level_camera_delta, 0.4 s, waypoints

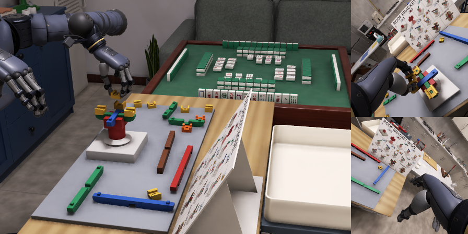R -346 414 1000, 0 100 0, 96 0 -28, 96, tips 15 -12 123, 21 106 124, 4 106 125, -13 107 122, -28 104 102. L -187 544 1405, 4 100 -2, -92 4 38, 26, tips 14 -27 124, 24 -67 125, 6 -68 125, -10 -42 56, -22 -41 51. Camera 743, -1 41 91, 100 2 0

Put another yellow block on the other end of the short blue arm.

R500500500500500500500 L484527438501481500485t501488498i499506498m499506498r500500500l501500500
